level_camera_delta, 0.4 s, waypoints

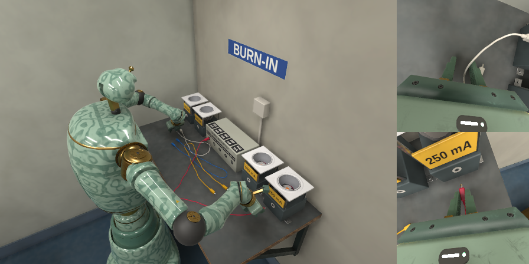R 223 889 637, 52 83 22, 36 2 -93, 12. L -219 924 1310, -27 83 49, 86 -1 51, 32. Base. Camera 960, -3 59 81, 100 5 0

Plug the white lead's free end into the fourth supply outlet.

R520505505499487500488 L539479510500500501500 B500500500
